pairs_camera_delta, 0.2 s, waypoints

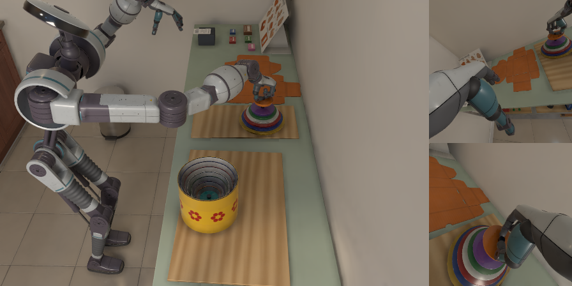R 248 -216 2092, 2 75 66, 90 -29 31, 4, tips 23 39 133, 27 71 135, 9 54 80. L -248 -595 2204, 2 75 66, -95 23 -23, 119, tips 21 14 152, 30 -130 154, 6 -130 154. Base. Camera 1373, -2 -75 -66

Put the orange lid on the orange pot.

R: position x=-1 y=-2 z=-2 rotation rx=+0.6 ry=+0.4 rz=+0.1 grip=-4 thumb thumb_x=+2 thumb_y=+12 thumb_z=-4 index index_x=+2 index_y=-11 index_z=-5 middle middle_x=+0 middle_y=+2 middle_z=-1 | L: position x=+0 y=+0 z=+0 rotation rx=+0.0 ry=+0.6 rz=+0.2 | base forward=+0 left=+0 turn_left=+0.0
